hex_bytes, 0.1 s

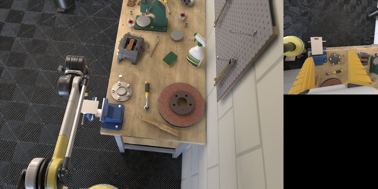R -273 1096 550, -7 98 21, -6 -21 98, 111. Camera 2350, 1 92 40, 100 -1 0

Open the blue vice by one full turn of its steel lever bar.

8488838D980C749775001
